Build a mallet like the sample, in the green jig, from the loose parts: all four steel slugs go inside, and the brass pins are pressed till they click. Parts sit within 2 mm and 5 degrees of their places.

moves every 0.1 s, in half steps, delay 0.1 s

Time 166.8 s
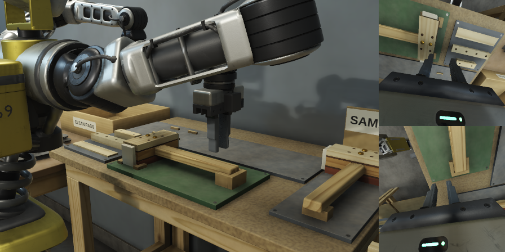C515 R516560433500600500569500573024e528497362 L465546501500600500426500567040e403483536

done
